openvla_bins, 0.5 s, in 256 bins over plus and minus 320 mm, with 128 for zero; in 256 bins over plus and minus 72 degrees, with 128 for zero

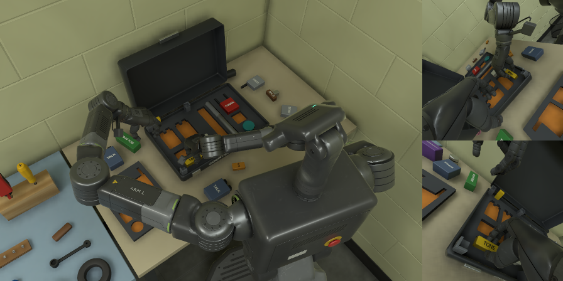R -64 63 1450, -1 57 82, -52 -71 49, 17, tips 15 29 125, 24 60 126, 6 62 125, -10 43 56, -22 41 51. L -227 -17 1369, 0 57 82, -94 29 -20, 44, tips 15 -17 125, 24 -76 125, 6 -76 125, -10 -40 66, -22 -40 59. Base. Camera 1268, 0 -57 -82

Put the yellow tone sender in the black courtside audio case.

128 129 129 128 128 128 6 127 120 131 129 132 130 128 131 130 128 128 128 128 128 128 128 128 128 128 128 128 116 128 128 128 128 128 128 128 128 128 128 128 128 128 128 128 128 128 128
